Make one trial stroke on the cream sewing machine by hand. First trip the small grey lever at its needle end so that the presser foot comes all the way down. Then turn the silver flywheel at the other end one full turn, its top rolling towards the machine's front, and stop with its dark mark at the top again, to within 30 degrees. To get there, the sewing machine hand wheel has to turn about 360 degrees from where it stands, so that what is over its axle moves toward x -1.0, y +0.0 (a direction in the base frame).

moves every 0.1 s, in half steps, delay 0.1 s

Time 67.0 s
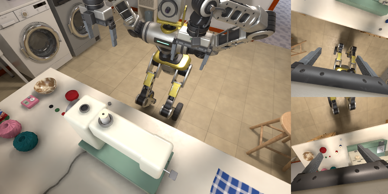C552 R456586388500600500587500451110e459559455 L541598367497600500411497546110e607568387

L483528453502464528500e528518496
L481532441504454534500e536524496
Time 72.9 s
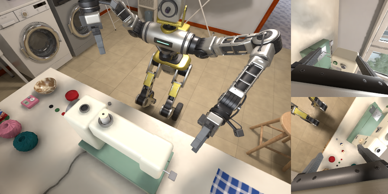C552 R456588380509598484522483404110e452563455 L542629292436535431470407481110e620582381

R487510477495576478500e478510505
R485510477495576478500e480512507
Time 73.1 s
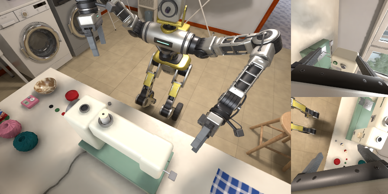C552 R455589378511597480493480402110e450563456 L542629292436535431470407481110e620582381

R485510479497576476500e480512505
R483510479497576474500
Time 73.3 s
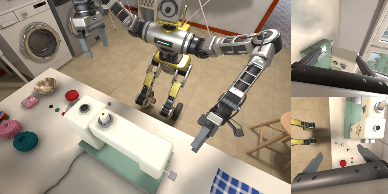C552 R453590376513596475464481409110e447565456 L542629292436535431470407481110e620582381

R481512477499574474500e482512503
R479512477500574472500
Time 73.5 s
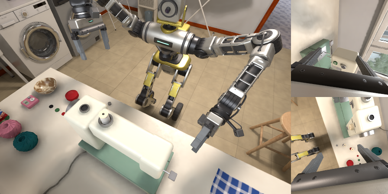C552 R451592373514594470438485423110e445566457 L542629292436535431470407481110e620582381

R477514477500574472500
R477514477500574470500e486512499
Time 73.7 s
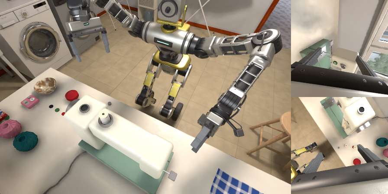C552 R449593371515593466418492443110e444567457 L542629292436535431470407481110e620582381

R477514477502572470500e486514497
R475514475502572468500e488512495
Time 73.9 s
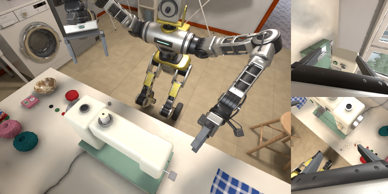C552 R447594368515591462405502468110e442568457 L542629292436535431470407481110e620582381

R475514475502572468500e488512495
R475518475502572466500e488512495
